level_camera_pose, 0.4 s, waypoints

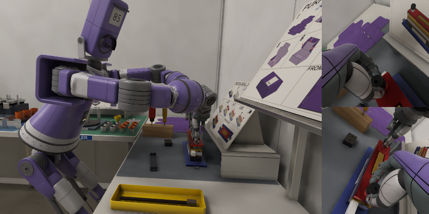R 163 266 822, 0 100 -1, 11 1 99, 21, tips 16 29 124, 24 64 125, 6 65 125, -11 43 56. L 175 265 1021, 0 100 0, -20 0 -98, 21, tips 16 -28 124, 23 -65 126, 6 -64 125, -10 -43 56. Base. Camera 382, 0 16 99, 100 -2 0
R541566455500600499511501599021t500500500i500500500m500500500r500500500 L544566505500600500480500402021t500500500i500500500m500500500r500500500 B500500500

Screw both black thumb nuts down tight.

R541566456500600500572500569006t501521493i499491498m500490496 L544566506500600500422500437006t502479493i499511497m500506498r500501501
